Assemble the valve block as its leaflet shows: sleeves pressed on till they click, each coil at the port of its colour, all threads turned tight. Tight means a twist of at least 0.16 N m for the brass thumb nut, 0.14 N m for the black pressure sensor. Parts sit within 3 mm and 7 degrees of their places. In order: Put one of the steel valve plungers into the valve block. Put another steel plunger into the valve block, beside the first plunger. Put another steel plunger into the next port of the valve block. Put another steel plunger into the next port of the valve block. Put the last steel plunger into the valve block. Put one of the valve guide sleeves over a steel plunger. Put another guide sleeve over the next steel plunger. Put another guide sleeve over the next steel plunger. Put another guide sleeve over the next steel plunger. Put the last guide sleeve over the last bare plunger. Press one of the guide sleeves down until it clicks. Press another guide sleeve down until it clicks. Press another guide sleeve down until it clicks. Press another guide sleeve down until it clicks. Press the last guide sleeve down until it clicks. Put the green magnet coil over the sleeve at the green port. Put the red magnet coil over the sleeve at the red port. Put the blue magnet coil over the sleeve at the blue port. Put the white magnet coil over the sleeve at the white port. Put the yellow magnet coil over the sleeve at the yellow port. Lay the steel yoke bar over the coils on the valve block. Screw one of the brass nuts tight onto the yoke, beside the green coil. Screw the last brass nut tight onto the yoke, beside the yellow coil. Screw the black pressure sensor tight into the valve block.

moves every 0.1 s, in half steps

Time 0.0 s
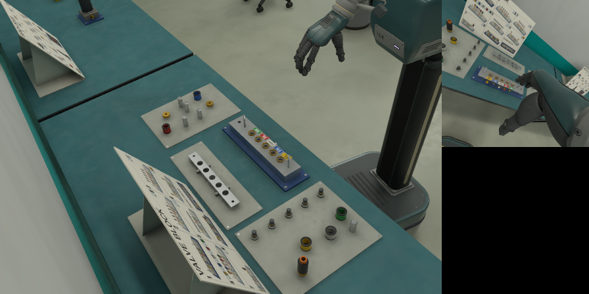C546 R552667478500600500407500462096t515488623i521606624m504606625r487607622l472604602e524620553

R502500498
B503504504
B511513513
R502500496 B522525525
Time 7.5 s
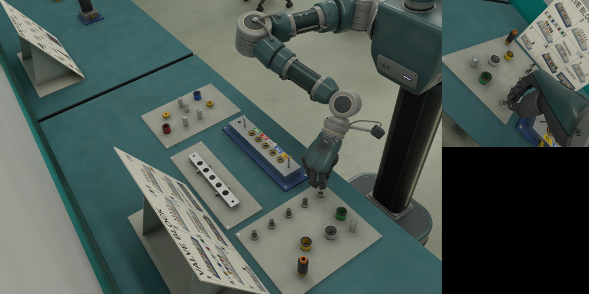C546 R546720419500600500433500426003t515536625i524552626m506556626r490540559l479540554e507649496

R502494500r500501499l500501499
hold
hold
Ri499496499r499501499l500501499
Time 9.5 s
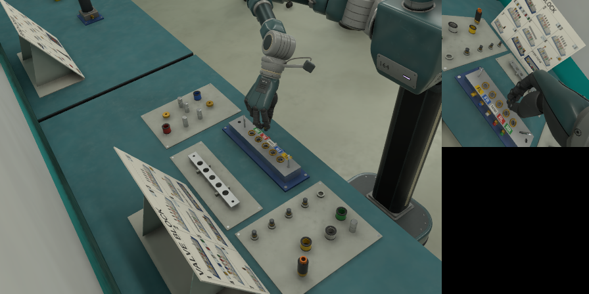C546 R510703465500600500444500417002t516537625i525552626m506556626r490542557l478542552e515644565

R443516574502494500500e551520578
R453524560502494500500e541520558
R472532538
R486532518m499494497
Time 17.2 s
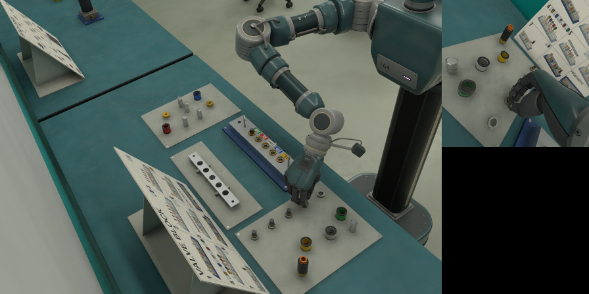C546 R534728412500600500434500425006t515537625i523559625m506556626r490540566l478539560e507653497

Rt500500499i500495500m500494500
Rt500504498i500499499m500498498r500500499
Rt501510497i500498499m500498498r500500497l501501498
Rt501511497i500499499
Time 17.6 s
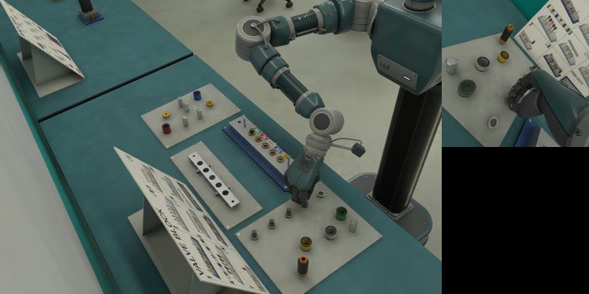C546 R534728412500600500434500425003t515538624i524559626m506554625r490540565l479539558e507653497

R502492498t501508498r500500497l501501497
R502482498t500506498i499496498m500497498r500500497
R502470500i498495498r500500497l500500498
R504466500r500500497l500500498
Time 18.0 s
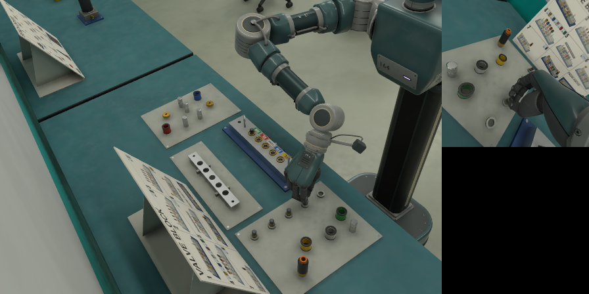C546 R534723412500600500434500425002t515539624i524559625m507553625r490540561l479540556e507651497

R502470500
R502478500m500499499r500501497l500501498
R502488500
R504494500
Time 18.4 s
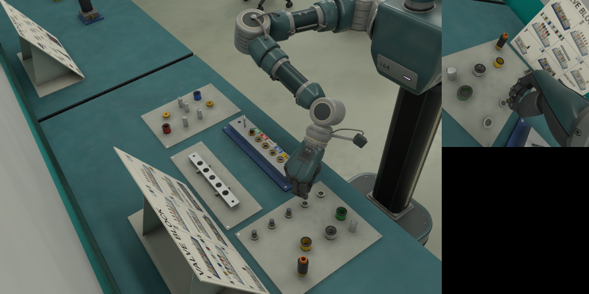C546 R533720412500600500434500425003t515539624i523559625m507554624r490541558l478541553e507649498

hold
hold
hold
R502482502500502500500
R500464506500504500500
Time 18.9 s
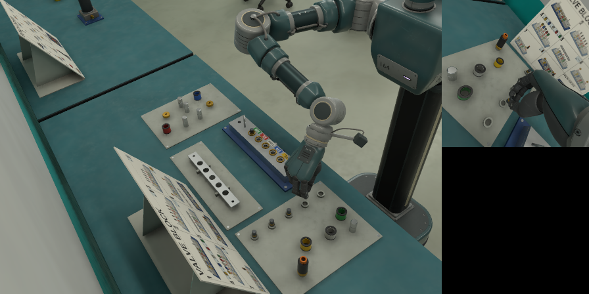C546 R534718412500600500433500425003t515539624i523559625m507554624r490541558l478541553e507648498

R492444520500506502500
R484438536500508502500
R473442558500510500500
R465456576502510500500
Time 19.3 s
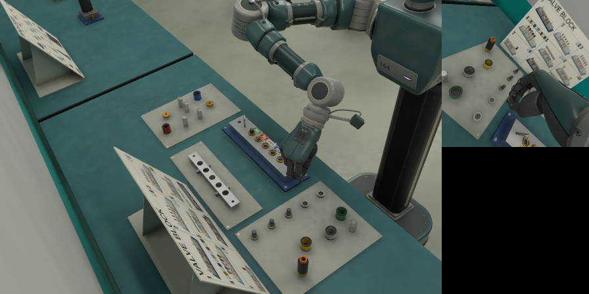C546 R530707419500600500429500429003t515539624i523559625m507554624r490541558l478541553e505641507

R461472586502510500500
R459484590502510500500
R459492590500510500500e503496604
R457496590500510500500e509500608
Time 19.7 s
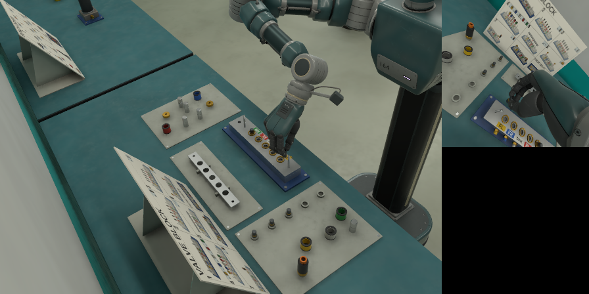C546 R521702438500600500424500435003t515539624i523559625m507554624r490541558l478541553e504639528

R459500592500510500500i499495498m500499500r500501499l500500499e517508608
R459504592502510500500
R459508590502510500500
R459512586502510500500
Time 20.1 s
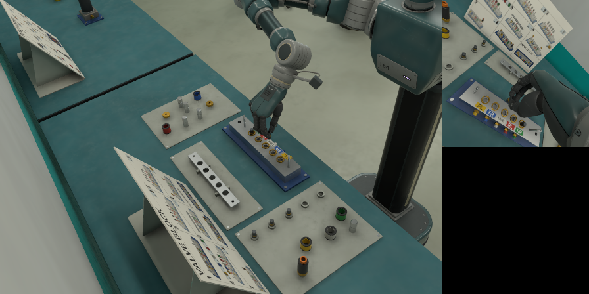C546 R512703457500600500420500440003t515539624i523559625m507554625r490542557l478541552e509641551

R467520572500508500500
R476526556500508502500
R486530534
R494528514502504500500
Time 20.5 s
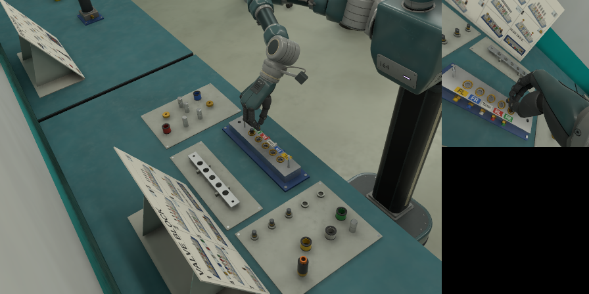C546 R506708469500600500417500445003t515539624i523559625m507554625r490542557l478541552e514646564

R500520502
R502512500
hold
hold
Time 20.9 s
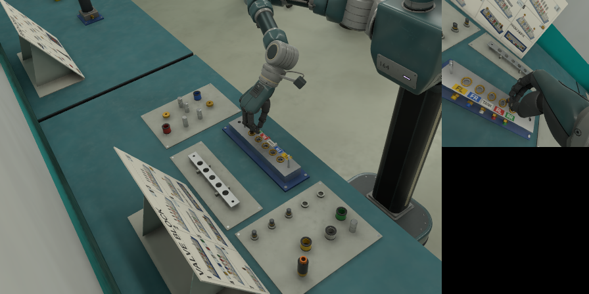C546 R506712470500600501416501445003t515539624i523559625m507554625r490542557l478541552e514647564

hold
R504510498
R504522498
R504528498e498508498
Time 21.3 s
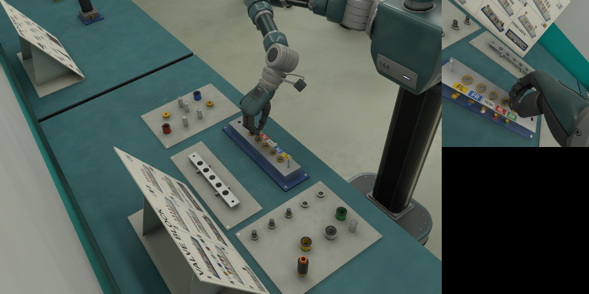C546 R506715470500600501416501445003t515539624i523559625m507554625r490542557l478541552e514648564

R504524498e498506500
R504518500e500504500
R502512500
R502510500
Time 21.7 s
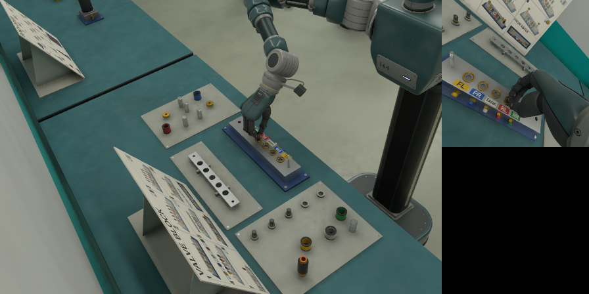C546 R506718470500600501416501445003t515539624i523559625m507554625r490542557l478541552e513649563

R502508498
R502508500
R502508500
R502506500
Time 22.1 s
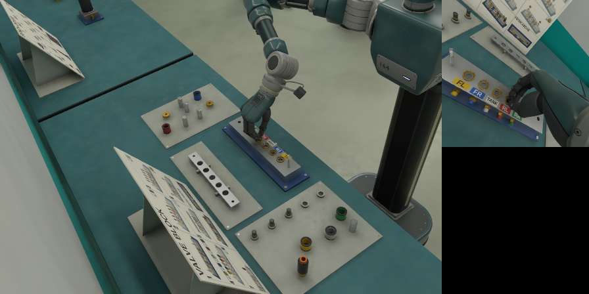C546 R506720470500600501416501445003t515539624i523559625m507554625r490542557l478541552e513650563

R502504500
hold
hold
hold
Rt501503499i500497499m500499500
